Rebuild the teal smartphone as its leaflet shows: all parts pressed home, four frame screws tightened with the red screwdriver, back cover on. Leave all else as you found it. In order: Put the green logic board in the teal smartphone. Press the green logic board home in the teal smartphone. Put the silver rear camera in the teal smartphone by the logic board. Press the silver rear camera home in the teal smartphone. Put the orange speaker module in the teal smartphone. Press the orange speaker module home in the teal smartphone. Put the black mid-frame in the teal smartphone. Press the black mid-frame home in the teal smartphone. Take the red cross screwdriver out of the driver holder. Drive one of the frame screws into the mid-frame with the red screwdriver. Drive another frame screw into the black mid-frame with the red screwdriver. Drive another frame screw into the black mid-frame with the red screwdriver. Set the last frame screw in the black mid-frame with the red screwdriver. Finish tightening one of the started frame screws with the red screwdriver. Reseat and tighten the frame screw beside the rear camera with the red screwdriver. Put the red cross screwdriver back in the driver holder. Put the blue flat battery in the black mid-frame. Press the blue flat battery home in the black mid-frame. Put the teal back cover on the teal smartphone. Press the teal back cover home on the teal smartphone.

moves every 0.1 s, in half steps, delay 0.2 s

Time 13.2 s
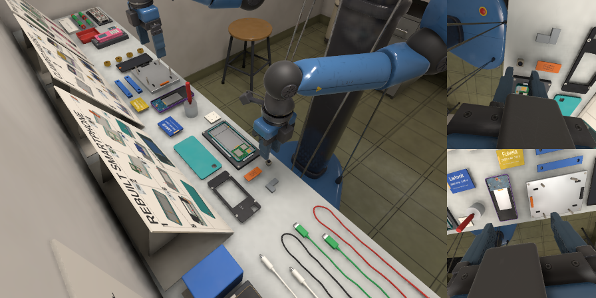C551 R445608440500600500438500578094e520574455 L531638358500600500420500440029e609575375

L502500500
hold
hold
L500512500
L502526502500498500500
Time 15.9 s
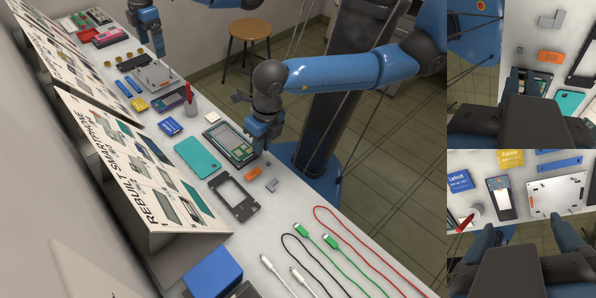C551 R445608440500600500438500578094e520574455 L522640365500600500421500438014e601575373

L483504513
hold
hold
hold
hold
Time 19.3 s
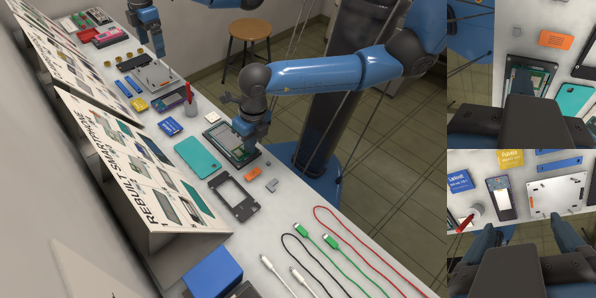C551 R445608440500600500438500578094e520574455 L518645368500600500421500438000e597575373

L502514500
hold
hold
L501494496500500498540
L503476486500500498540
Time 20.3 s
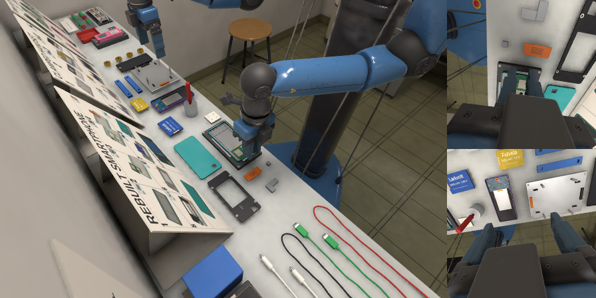C551 R445608440500600500438500578094e520574455 L519638354500600501420500439041e597575372

L502510472
L501508488498500500500
hold
hold
hold
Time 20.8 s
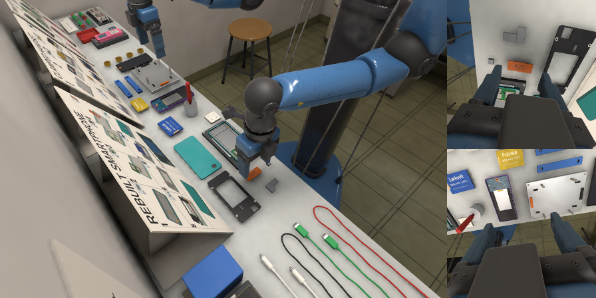C551 R445608440500600500438500578094e520574455 L519639348500600500420500439065e596575372

L502512500
L502526502500498500500
L502534502
L502536502
L502530500
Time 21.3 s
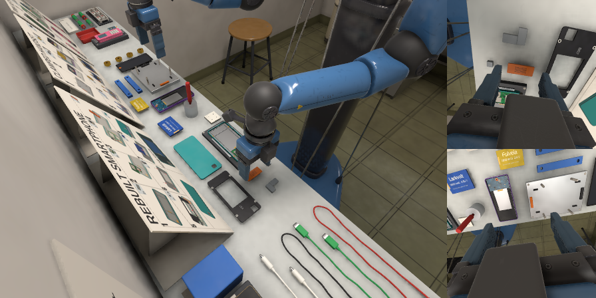C551 R445608440500600500438500578094e520574455 L520645348500600500421500439065e595575372

L500520500
L500510500
hold
hold
hold
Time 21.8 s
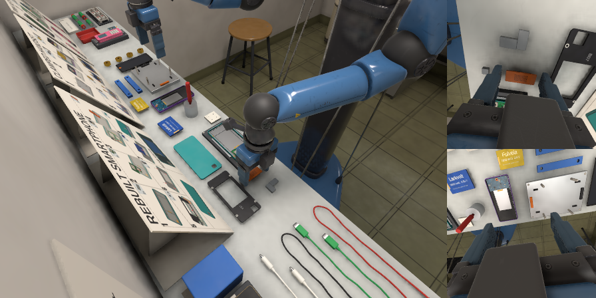C551 R445608440500600500438500578094e520574455 L520649349500600500421500439065e595575371

L500500500500498500482
hold
hold
hold
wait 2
L500488502
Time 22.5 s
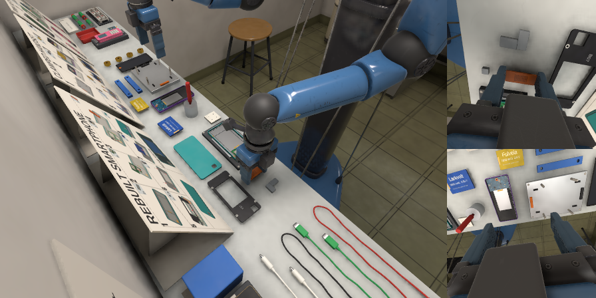C551 R445608440500600500438500578094e520574455 L520649348500600500422500438051e595575371

L496470507500500500496
L486460526
L470462553
L454472576
L446486586
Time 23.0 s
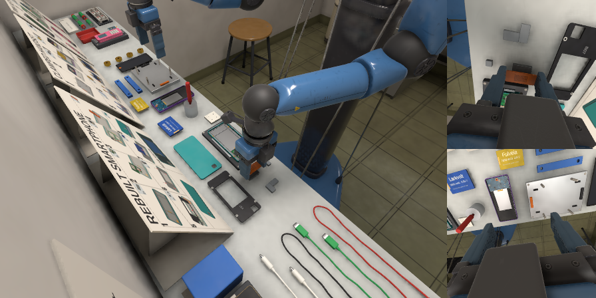C551 R445608440500600500438500578094e520574455 L518643353500600500422500438050e594575372

L445496590
L445498590
L448498585
L457500574
L467502558
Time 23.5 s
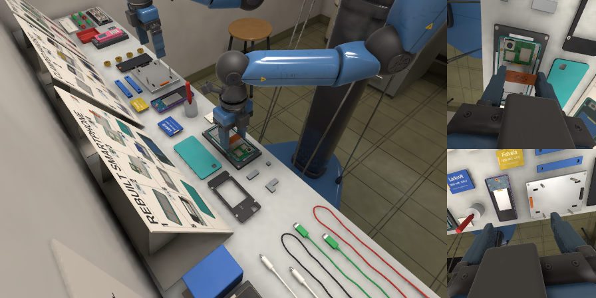C551 R445608440500600500438500578094e520574455 L502640379500600500421500438050e581573375

L475504539
L485504523
hold
L500500500500502500500
hold
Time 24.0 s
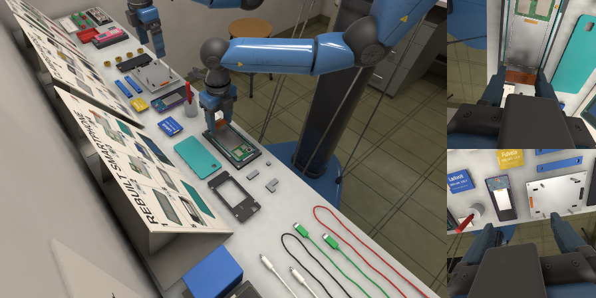C551 R445608440500600500438500578094e520574455 L496641389500600500422500438050e575571377

hold
L500512500
L500524500
L500524500
L500518500
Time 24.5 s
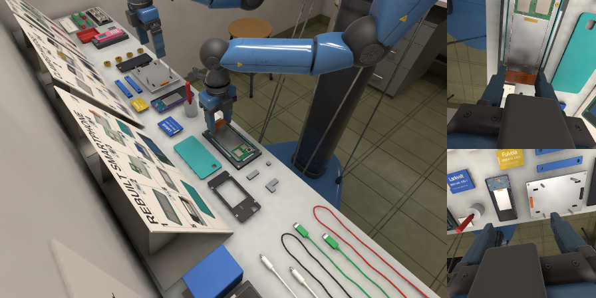C551 R445608440500600500438500578094e520574455 L496643388500600500421500439050e574570377

hold
hold
hold
L500500500500500500510
L500500500500500500506
hold
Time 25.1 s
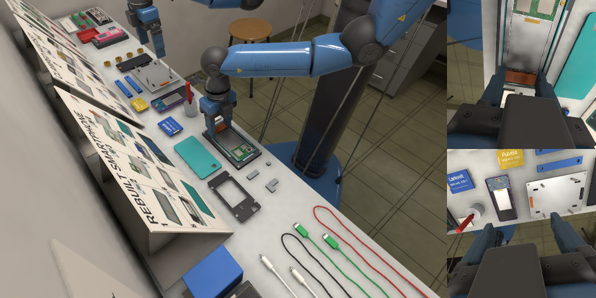C551 R445608440500600500438500578094e520574455 L496646388500600500421500439050e574570377

hold
hold
L500498500
L500496500
hold
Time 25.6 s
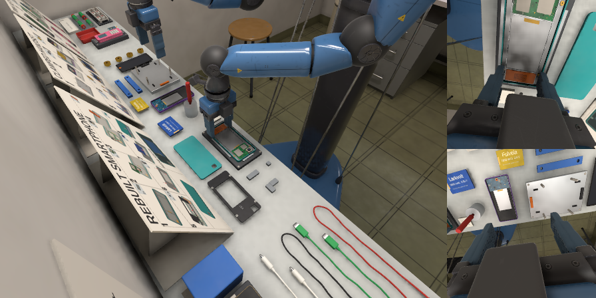C551 R445608440500600500438500578094e520574455 L496646388500600500421500439056e574570377

hold
hold
L502500500500500500462
hold
hold
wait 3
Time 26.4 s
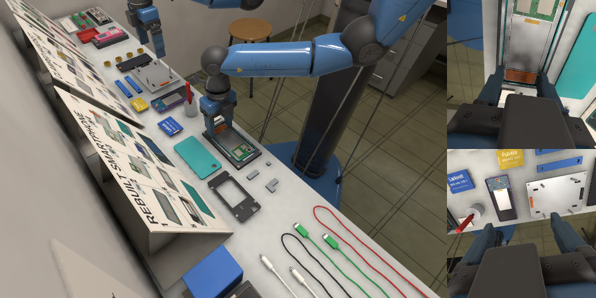C551 R445608440500600500438500578094e520574455 L497645388500600500421500439047e574570377

hold
hold
L500502500
L500508500
L500514500
